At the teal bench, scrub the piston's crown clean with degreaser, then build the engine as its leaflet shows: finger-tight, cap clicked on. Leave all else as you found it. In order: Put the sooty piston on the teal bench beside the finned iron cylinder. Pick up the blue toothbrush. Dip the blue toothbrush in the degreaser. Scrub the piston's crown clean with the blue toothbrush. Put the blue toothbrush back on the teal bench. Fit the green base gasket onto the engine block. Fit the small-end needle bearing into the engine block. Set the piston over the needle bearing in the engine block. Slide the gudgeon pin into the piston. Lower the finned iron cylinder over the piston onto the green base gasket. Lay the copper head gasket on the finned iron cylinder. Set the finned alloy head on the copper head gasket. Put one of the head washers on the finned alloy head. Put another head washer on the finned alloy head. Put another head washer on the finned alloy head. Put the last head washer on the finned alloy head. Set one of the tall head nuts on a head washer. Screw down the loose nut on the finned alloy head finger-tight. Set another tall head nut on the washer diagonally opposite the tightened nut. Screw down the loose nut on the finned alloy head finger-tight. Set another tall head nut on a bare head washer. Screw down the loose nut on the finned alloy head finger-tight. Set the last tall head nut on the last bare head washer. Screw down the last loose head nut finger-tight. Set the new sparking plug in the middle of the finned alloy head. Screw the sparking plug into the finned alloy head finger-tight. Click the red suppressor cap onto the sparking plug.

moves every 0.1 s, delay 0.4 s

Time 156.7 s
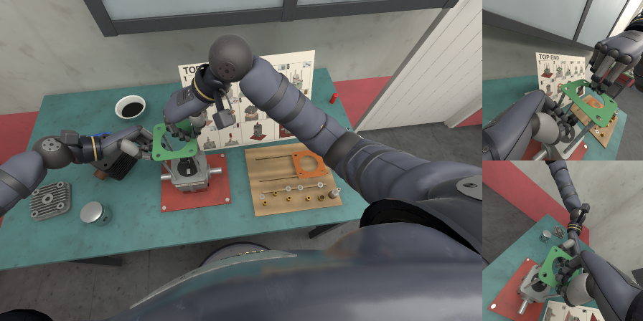C563 R469612327500600502400500491003t514538623i522554624m506558624r490542556l478541551e555607313 L446630325579556476471500404000t515463624i516444625m506456574r490460566l479461560e371584243 E484563

hold
R500500500
hold
hold
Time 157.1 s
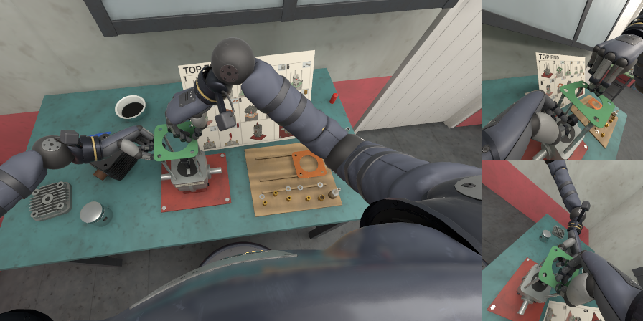C563 R469613328499600501400499492003t514538623i522554624m506558624r490542556l478541551e556608312 L446630325579556476471500404000t515463624i516444625m506456574r490460566l479461560e371584243 E484563

R500501500
R500502500
R500503500
R500504500
R500504500
R500503500
hold
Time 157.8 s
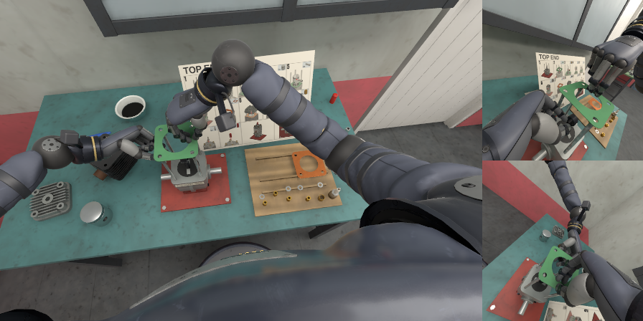C563 R469614328499600501400499492003t514538623i522554624m506558624r490542556l478541551e556609312 L446630325579556476471500404000t515463624i516444625m506456574r490460566l479461560e371584243 E484563

hold
R500500500
hold
hold
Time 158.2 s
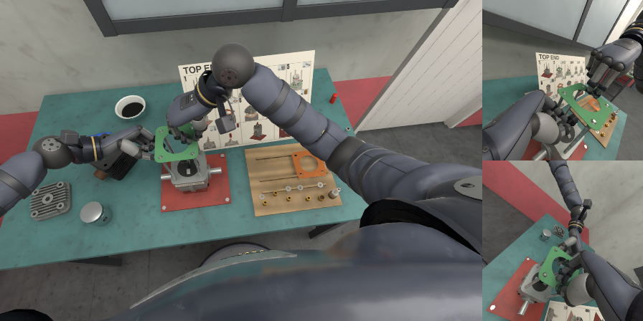C563 R469616328499600501400499492003t514538623i522554624m506558624r490542556l478541551e557609311 L446630325579556476471500404000t515463624i516444625m506456574r490460566l479461560e371584243 E484563

R500502500500499500500
R500504500
R500507500
R500510500
R501512500
R501513499
R500512499
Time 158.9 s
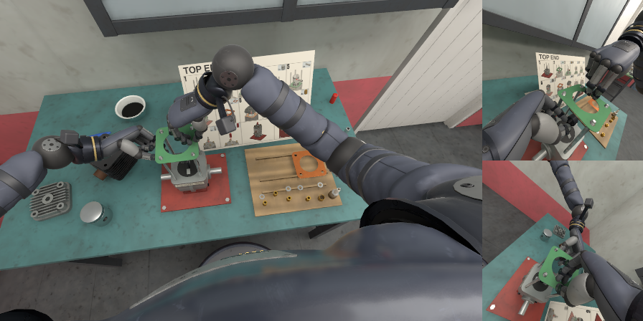C563 R469617328499600501400499491003t514538623i522554624m506558624r490542556l478541551e557609311 L446630325579556476471500404000t515463624i516444625m506456574r490460566l479461560e371584243 E484563

R500509500500500501500
R500505500
R500502500
hold
